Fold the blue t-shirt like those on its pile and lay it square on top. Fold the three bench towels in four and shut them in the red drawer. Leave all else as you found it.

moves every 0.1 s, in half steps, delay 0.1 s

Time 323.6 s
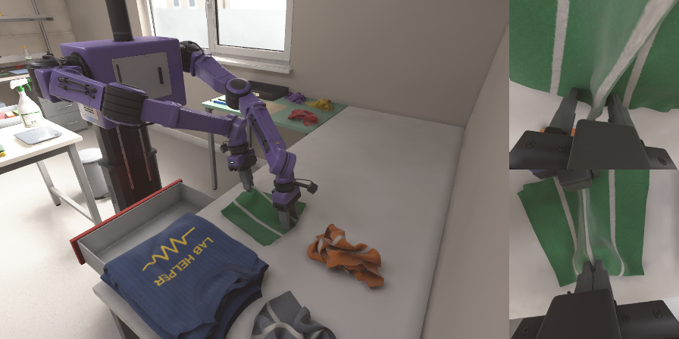C530 R496637457522596484441500419006e423550418 L531655431516598488558500581047e486568506

hold
hold
L500502500500500500494
hold
L498502501
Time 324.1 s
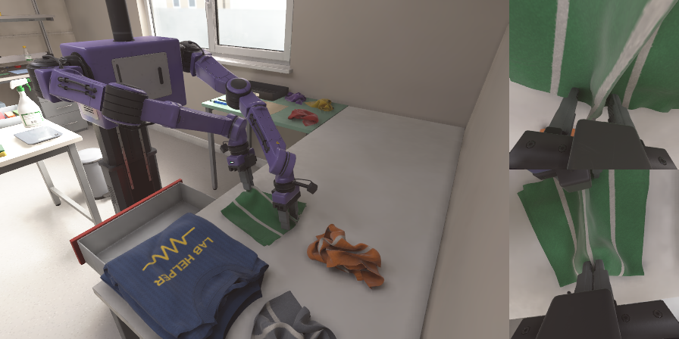C530 R496637457522596484441500419006e423550418 L531655432516598488558500581041e486568506

hold
hold
hold
L498502501500500500493
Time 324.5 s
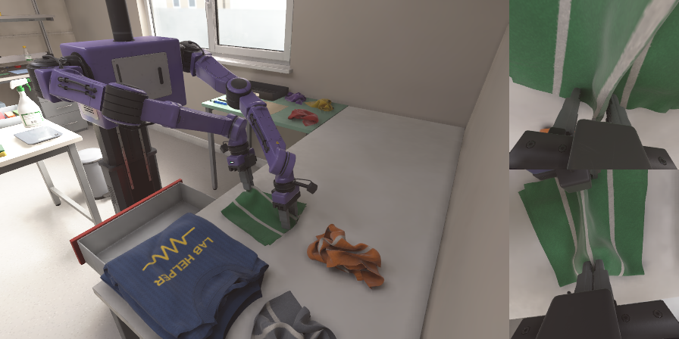C530 R496637457522596484441500419006e423550418 L531655432516598488558500581041e487568507

hold
hold
hold
L498502501500500500493
